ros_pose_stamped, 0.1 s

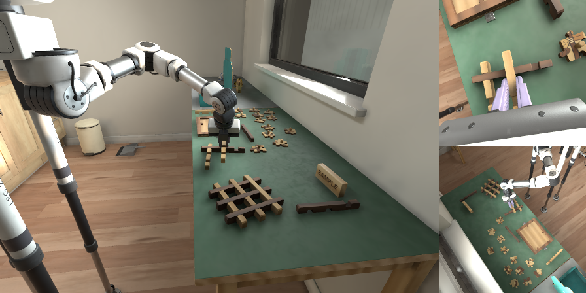R 711 111 871, 14 43 -89, 95 -30 0, 14. Base. Camera 483 -647 1254, 24 86 -45, 96 -26 1
pose: {position: {x: 0.7106, y: 0.1105, z: 0.8711}, orientation: {x: -0.783, y: -0.576, z: -0.190, w: 0.137}}
gripper: {position: 0.0140}
base: {forward: 0.0000, left: 0.0000, turn_left: 0.000}

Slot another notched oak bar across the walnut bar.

pose: {position: {x: 0.7112, y: 0.1104, z: 0.8673}, orientation: {x: -0.784, y: -0.575, z: -0.189, w: 0.137}}
gripper: {position: 0.0000}
base: {forward: 0.0000, left: 0.0001, turn_left: 0.000}
